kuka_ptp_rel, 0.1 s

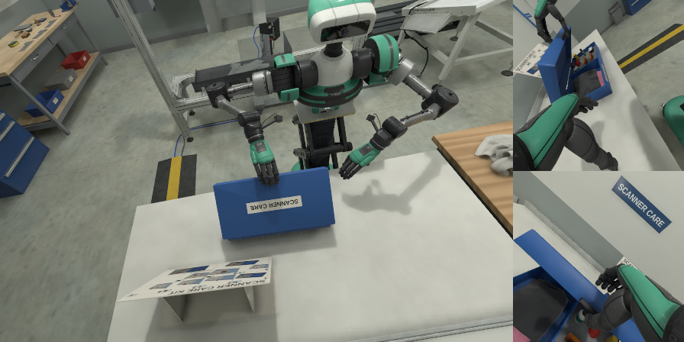R joints 128 103 -112 130 -109 49 -157, 462 -344 1091, 32 6 -94, 93 17 33, 57, tips 15 10 125, 21 82 126, 4 83 125, -13 83 122, -28 85 109. L joints 65 40 -63 114 80 -69 -14, 409 1 967, 0 0 -100, -17 98 0, 96, tips 15 12 123, 21 -106 124, 4 -106 125, -13 -106 122, -28 -103 103. Torso joints 280. Base. Camera 974 -364 1781, -62 -4 -78, 12 98 -14

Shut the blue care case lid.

R: PTP_REL {A1 0.31, A2 2.88, A3 -1.50, A4 1.44, A5 -0.63, A6 -1.69, A7 -1.68}
R: GRIP(56.2)
